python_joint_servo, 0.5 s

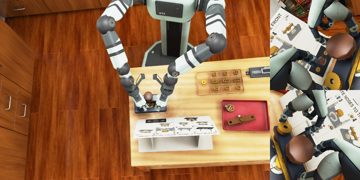R joints 114 12 34 81 11 -15 -46, 590 -52 142, -11 2 -99, 75 65 -7, 52, tips 16 2 104, 20 67 105, 6 68 105, -8 34 55. L joints 112 13 51 90 39 9 -19, 574 40 143, -7 -8 -99, -98 17 6, 57, tips 10 2 104, 20 -68 106, 5 -68 105, -9 -34 55. Torso joints 829. Base. Camera 982 173 1637, -29 -18 -94, -23 97 -11
right.servo_j([1.998, 0.214, 0.597, 1.405, 0.187, -0.262, -0.810])
right.gripper.move(0.052)
right.move_thumb(0.016, 0.002, 0.104)
right.move_index(0.020, 0.067, 0.105)
right.move_middle(0.006, 0.068, 0.105)
right.move_ring(-0.008, 0.034, 0.055)
left.servo_j([1.953, 0.223, 0.890, 1.573, 0.686, 0.153, -0.340])
left.gripper.move(0.057)
left.move_thumb(0.010, 0.002, 0.104)
left.move_index(0.020, -0.068, 0.106)
left.move_middle(0.005, -0.068, 0.105)
left.move_ring(-0.009, -0.034, 0.055)
torso.move(0.829)
base.move(0.000, 0.000, 0.000)

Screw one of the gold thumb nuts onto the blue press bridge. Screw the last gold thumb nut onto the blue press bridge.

right.servo_j([1.988, 0.242, 0.572, 1.359, 0.162, -0.305, -0.845])
right.gripper.move(0.040)
right.move_thumb(0.013, 0.015, 0.104)
right.move_middle(0.005, 0.067, 0.105)
left.servo_j([1.932, 0.173, 0.939, 1.566, 0.735, 0.186, -0.300])
left.gripper.move(0.041)
left.move_thumb(0.013, -0.014, 0.105)
torso.move(0.830)
base.move(0.001, 0.000, 0.000)
